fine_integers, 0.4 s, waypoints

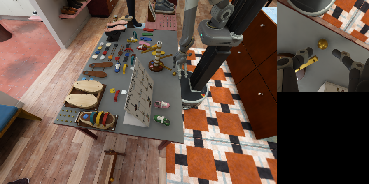R 341 281 79, 1 0 -100, -35 94 0, 52, tips 0 -39 175, 30 125 157, 0 36 178, -30 124 157. Base. Camera 616 1067 858, 6 -54 -84, -100 -8 -1
34080,28056,7900,-5530,30855,-45,5174,0,-3890,17549,3034,12470,15704,0,3614,17795,-3034,12439,15688,0,0,0

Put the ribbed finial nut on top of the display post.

34100,28029,3029,-5546,30890,-72,5212,0,-3912,17546,3034,12422,15743,0,3589,17795,-3034,12387,15749,3,0,3
